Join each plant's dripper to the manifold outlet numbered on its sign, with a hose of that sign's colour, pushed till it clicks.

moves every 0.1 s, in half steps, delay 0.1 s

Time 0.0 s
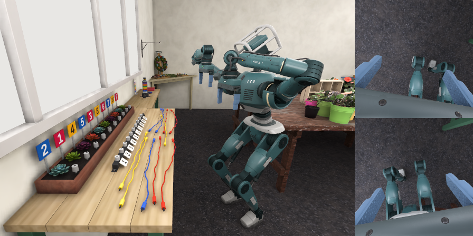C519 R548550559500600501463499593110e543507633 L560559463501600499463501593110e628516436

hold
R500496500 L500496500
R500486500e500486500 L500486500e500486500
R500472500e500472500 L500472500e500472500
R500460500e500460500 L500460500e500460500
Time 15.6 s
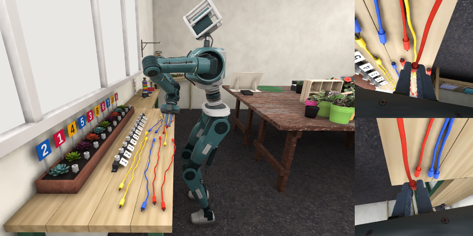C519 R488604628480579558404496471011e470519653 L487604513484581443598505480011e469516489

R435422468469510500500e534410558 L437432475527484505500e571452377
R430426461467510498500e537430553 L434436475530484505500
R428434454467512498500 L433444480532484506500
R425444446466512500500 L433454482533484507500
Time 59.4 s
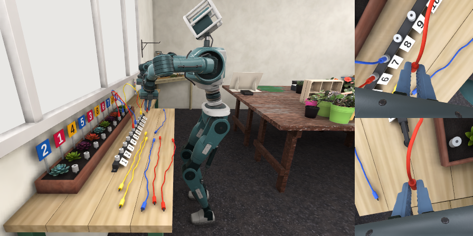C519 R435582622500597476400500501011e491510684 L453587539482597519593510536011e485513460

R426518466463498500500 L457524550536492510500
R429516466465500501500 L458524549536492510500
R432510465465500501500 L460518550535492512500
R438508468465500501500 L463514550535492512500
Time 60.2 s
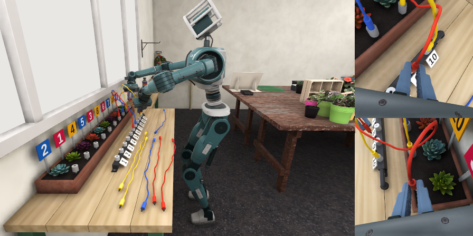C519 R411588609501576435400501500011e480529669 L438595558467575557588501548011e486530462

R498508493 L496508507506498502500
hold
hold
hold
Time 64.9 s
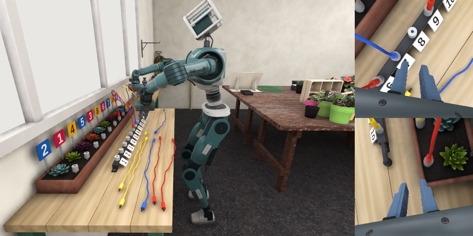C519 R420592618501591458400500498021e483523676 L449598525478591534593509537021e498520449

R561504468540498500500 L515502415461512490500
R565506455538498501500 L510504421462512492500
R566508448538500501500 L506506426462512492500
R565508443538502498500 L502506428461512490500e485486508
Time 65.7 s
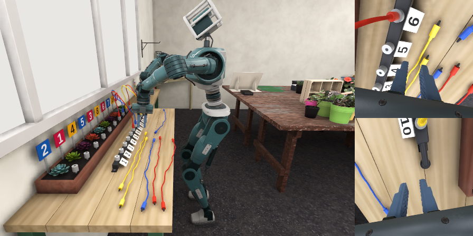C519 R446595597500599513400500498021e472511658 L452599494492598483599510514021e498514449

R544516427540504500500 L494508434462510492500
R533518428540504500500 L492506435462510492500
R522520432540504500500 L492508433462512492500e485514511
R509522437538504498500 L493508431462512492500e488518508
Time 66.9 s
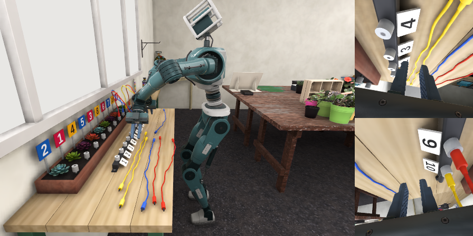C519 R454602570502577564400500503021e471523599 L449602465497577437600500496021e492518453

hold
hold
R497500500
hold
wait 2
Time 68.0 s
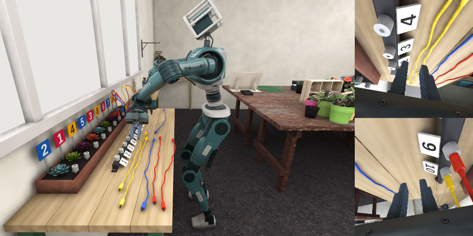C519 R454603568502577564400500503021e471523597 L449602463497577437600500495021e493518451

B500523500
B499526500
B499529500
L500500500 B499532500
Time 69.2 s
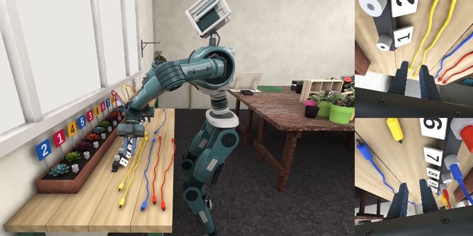C519 R455602527502577564400500503021e472523557 L450602422497578437600500495021e494518412

B500533500
B499530500
B499527500
B499523500
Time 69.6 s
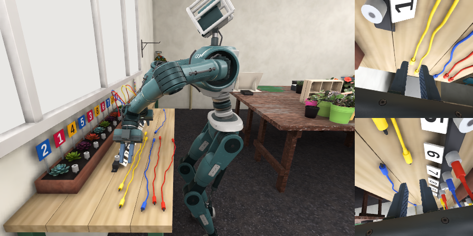C519 R455602513502577564400500503021e472523543 L451602408497578437600500495021e494518398

B500519500
B500514500
B500510500
hold
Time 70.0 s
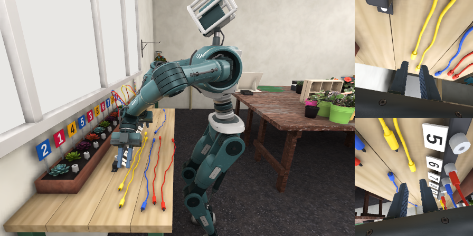C519 R455602506502577564400500503021e472523535 L451602401497578437600500495021e494518389

hold
hold
hold
hold
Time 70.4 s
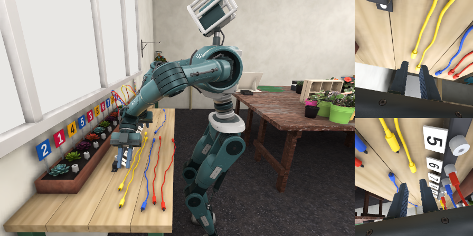C519 R455602506502577564400500503021e472523534 L451602400497577437600500495021e494518388

R500502500 L500502497500500500496
R499508504503500500500 L499508492497500500500
R499518510506500500500 L499518483494500500500
R500530516508498499500 L498530472492500501500
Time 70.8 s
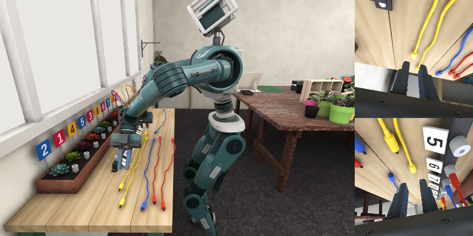C519 R455604506502576565400500503021e472524534 L451603399497577436600500496017e494519388

R500538518511498499500e510546495 L497538463489500501500
R500540518513498500500e514550493 L497540463489502501500
R498538517510500501500e513546498 L498536469492502501500e503532503
R498530511e510534501 L498530480e506530500
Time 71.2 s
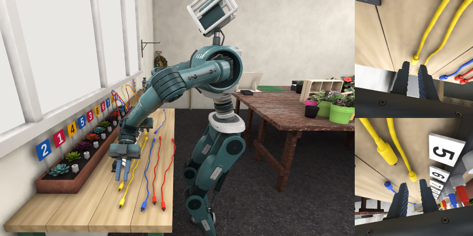C519 R455611510501571571400500502021e475532532 L450611392496572430600500495017e493523390

R499524507e506526502 L501524490497500500500
R500514503 L500512497
R502508501 L498506499500500500500
hold
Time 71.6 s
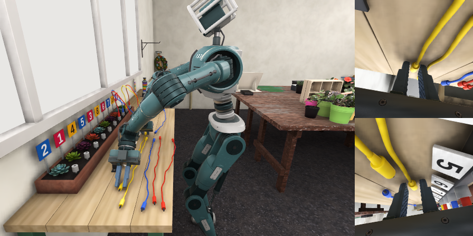C519 R455615511501570571400500502021e476537532 L450615390496570429600500495017e493527390

hold
R502506501500500500479 L498504499500500500483
hold
L498504499
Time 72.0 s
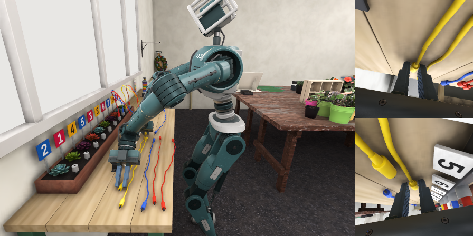C519 R455615511501570572400500502017e476538532 L450615390497570429600500495015e493527390

hold
hold
hold
R497496500496500502500 L499496502506500500500
R496486499492502503500 L498484506508500499500
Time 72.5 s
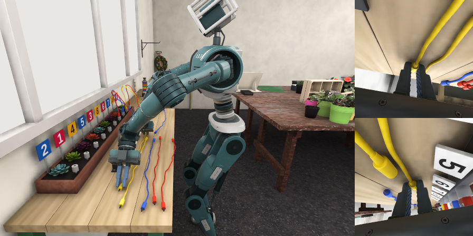C519 R455615511501570572400500502011e476538532 L450615390497570429600500495011e493527390

R496464505485506505500 L496462517516500500500
R498442511479508509500 L494444529521500500500
R495428525475510510500 L484430544527500499500
R492426538472512511500 L476426559528500498500
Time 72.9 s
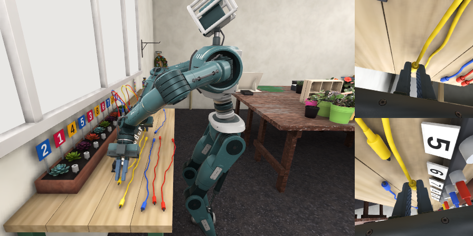C519 R455610512501575566400497505011e471530541 L449610392496576435600501495011e497523386

R488428545471514512500e482432611 L471428570530498499500
R489434546471514512500e491438608 L468434578533498499500
R489444543470514511500 L464442585534500500500e482480511
R489456541468514512500e503476561 L464452588535500499500e477482517
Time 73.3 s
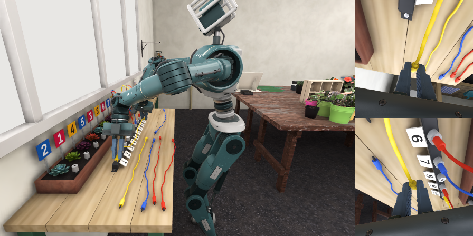C519 R452593521498588547402489516011e467516563 L443593407497589455600501496011e497516386

R484466537467514514500e519478601 L462458594535500499500
R486478538467514514500 L464472598535500499500
R484486534467514514500 L464480601534498500500
R487494528470514514500 L464488601533498499500
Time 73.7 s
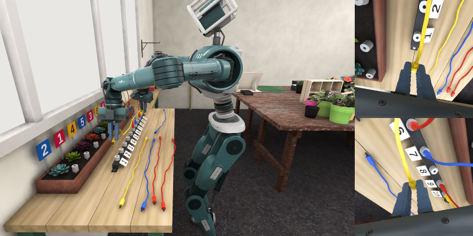C519 R450586529493596526406485529011e471511585 L436584426498598479600501496011e491514390

R486504525470512514500 L462494602533500499500
R485508524470512514500 L462500602534500500500
R485514521470512514500 L465504602533500502500e469518539
R486516520470512514500 L465506602531498500500e467514545
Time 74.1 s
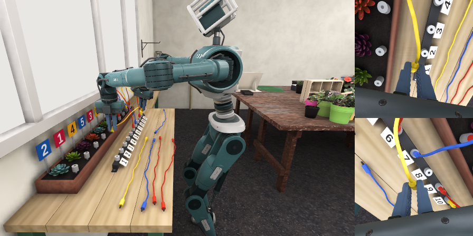C519 R447586534486599507410484540011e478513601 L429583445500600500600500497011e484517398

R487520518470512514500 L464508603531498500500
R486522517471512512500e541522548 L465510602531500500500
R484522515471510512500 L467510603531500500500
R486522517470510514500 L467510603531500500500
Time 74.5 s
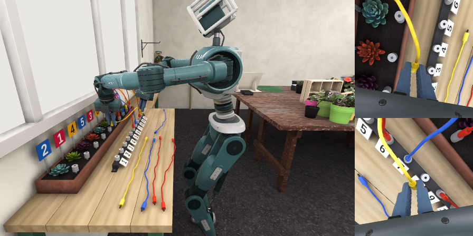C519 R444589538476596487416485551011e487518613 L421585467500597523600501498011e477521408

R487520518470512514500 L468508602531498500500
R486516517470512514500 L470504603531498500500
R484512515470510514500 L470498603534500500500e481526565
R486508517470510514500 L472496600534500500500e487526565
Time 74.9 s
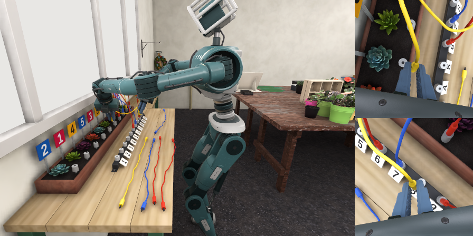C519 R441594541464587468422491562011e496523622 L414587491500588547600500499011e473529421

R487512512470510514500 L477500585531498500500
R486516504472510511500 L484510568527498499500
R487518497479508509500 L489516543521498500500
R490516497488506505500 L496516523514500502500
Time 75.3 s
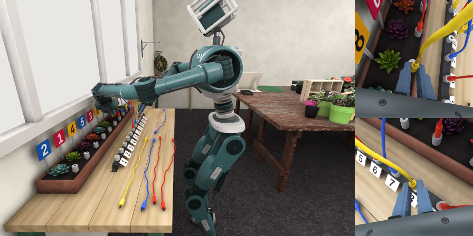C519 R438597544453575453427498569011e504528627 L409587510500576566600500500011e471535434

R495512496495502503500 L499510507
hold
hold
L500500500
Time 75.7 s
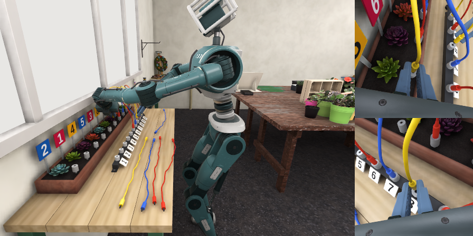C519 R436599543450571450429500570011e505531626 L409590513500571570600500500011e471538436

hold
hold
hold
R503504500 L502506501
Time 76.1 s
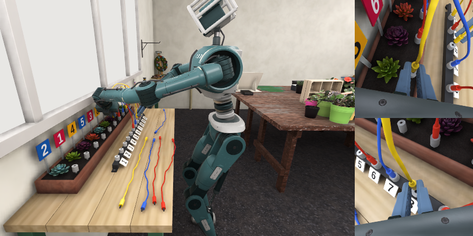C519 R436599543450571450429500570011e505531626 L409590513500571570600500500011e471538436

R506508502 L504514501
R506512502 L504520501
R503516503 L504520501
R502520501500500497500 L502520501
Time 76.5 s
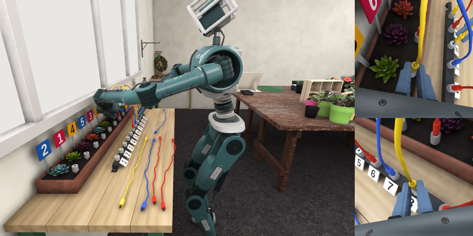C519 R437600543450571450429500570011e506531627 L409592513500571570600500500011e472540436

R500520503 L500522500498500499500
R502524504504502495500 L498524499496500499500
R502534507505502494500 L498534496494500498500
R503540508507502492500 L497540495491500498500
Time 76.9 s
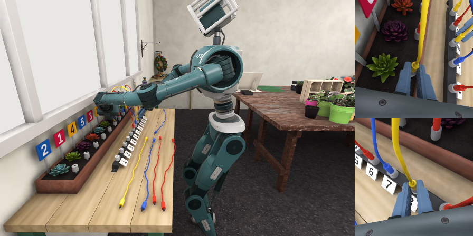C519 R437603543451571450429500571011e505533626 L410595513500571570600500500011e472541438

R504548511506502490500 L498548493490498497500
R502542510506502490500 L498544493
L498542493
R502530507505502494500 L498532496494500498500
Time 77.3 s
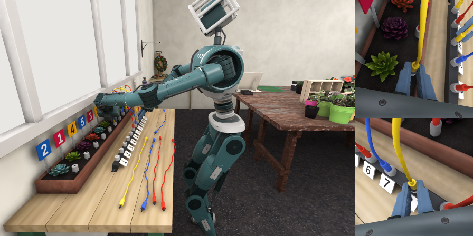C519 R437605544451572451429501571011e504533625 L410597513500572569600499500012e472542440

R502520504503500497500 L498520496497500500500
R502508501500500500500 L498508499500500500500
R501498498499500502500 L500498500503500503500
R501496498499500502500 L500496500
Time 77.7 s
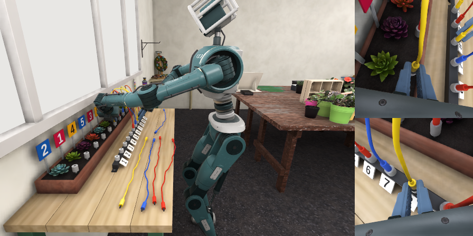C519 R438605544451571450429500571011e505534626 L410597513501572570600499500011e472542439

hold
hold
R500496497499500502510 L499496502502500501510
hold
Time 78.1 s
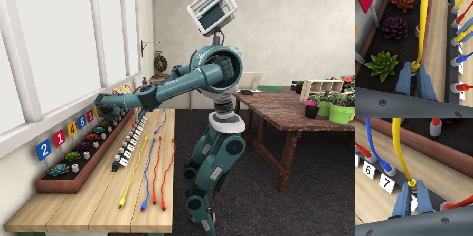C519 R438605544450571450429500571011e505534626 L410597513500571570600500500011e473543437

hold
R500502503
R503498505 L501498496
R509492511503498500500 L500492487498500499500e500488484
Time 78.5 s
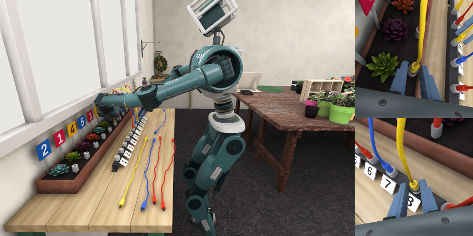C519 R438605543450571450429500571021e506534626 L409596513500571570600500500021e473542437

R518484516506496500500 L503484471493500499500
R529480522508494497500 L511478454490498499500
R537482521511492496500e517464517 L522480434486498498500
R539488515515490495500e511470512 L534490421481498497500
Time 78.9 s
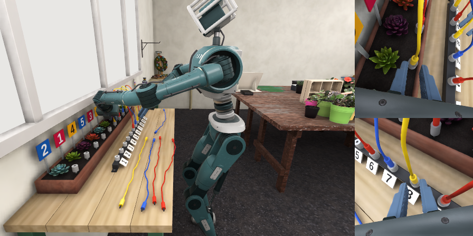C519 R440602546451572451428499569021e509530629 L410594509500573568600500500021e473539431

R542496507518488494500 L544498411476498498500
R543502500519486493500 L551502407474498496500
R541504493521486494500 L554504407474498496500e527464426
R540504484522486493500 L554508407474498496500
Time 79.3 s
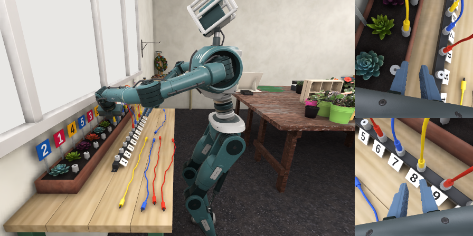C519 R450600549459580457422493562021e510526630 L419592490499584555600499503021e477534414

R541506477522486493500 L554508407471498497500
R539506470521486491500 L555508405471500497500
R537504463522486493500 L555510408471500497500
R536504457522484493500 L555512408471498497500
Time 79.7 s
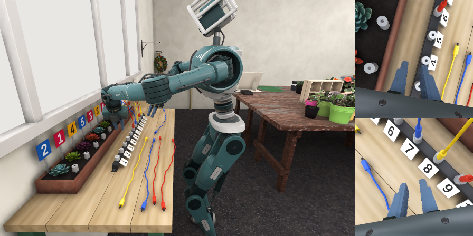C519 R458601544467588466415489552021e505526627 L430593470500593537600498504021e484527400

R536506452522484493500 L555512408470498495500
R537506445523484491500 L557512406469498497500e538476459
R536506439523484491500 L557512409469498497500
R536506436523484491500e424504411 L557514409470498498500
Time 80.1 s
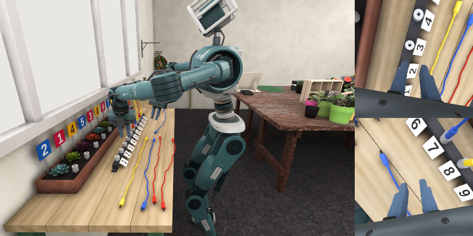C519 R466602534475594478409486540021e492528617 L442595450501599516600498506021e492523390

R537506432523484491500 L557516409471498497500
R536506428525482492500 L557516409470496495500
R537506426525482492500 L557516409469496497500
R537506426523482491500 L557516409469498497500
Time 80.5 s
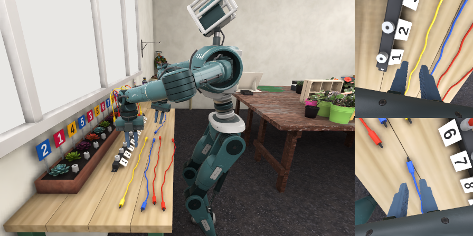C519 R473603522482598490405486528021e477529596 L453597433503600497600498508021e502521383

R537506426523482491500 L560516409469498497500
R535506425523482491500 L560516409469498497500
R537506426523482491500 L557516409470498498500
R540504429523482491500 L557516409471498497500
